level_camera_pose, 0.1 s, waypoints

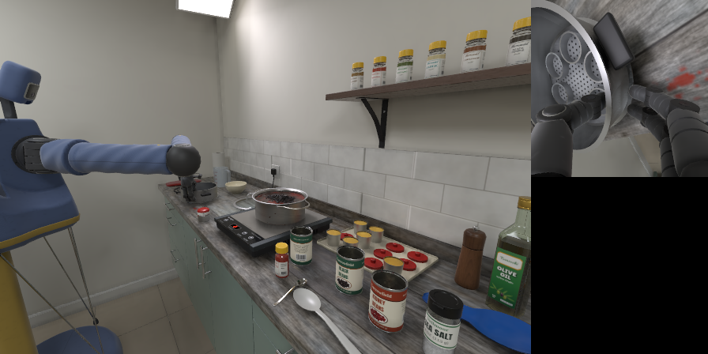R -451 411 1387, 2 91 42, -4 42 -90, 25, tips 0 -25 176, 15 23 178, -15 23 178. Base. Camera 468, -1 22 98, 100 3 0
R387603597502591542496542410025t500500500i500500500m500500500 B500500500

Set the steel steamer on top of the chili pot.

R387603597502591542496542410013t500507500i500494500m500493500
